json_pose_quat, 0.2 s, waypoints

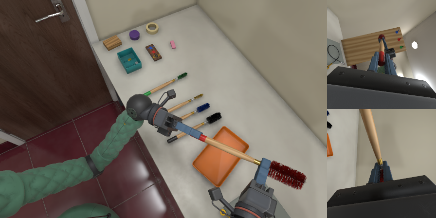R 816 -9 405, 84 53 -13, 0 24 97, 10. L 716 146 366, 53 -82 20, -44 -6 90, 17. Camera 529 38 927, 22 36 -91, 89 -45 4
{"right": {"position": [0.816, -0.009, 0.405], "rotation": [0.378, 0.293, 0.691, 0.542], "gripper": 0.010}, "left": {"position": [0.716, 0.146, 0.366], "rotation": [0.682, 0.630, 0.048, 0.367], "gripper": 0.017}}

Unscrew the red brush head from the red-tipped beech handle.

{"right": {"position": [0.817, -0.010, 0.404], "rotation": [0.400, 0.266, 0.652, 0.587], "gripper": 0.000}, "left": {"position": [0.716, 0.147, 0.365], "rotation": [0.710, 0.621, 0.097, 0.317], "gripper": 0.000}}
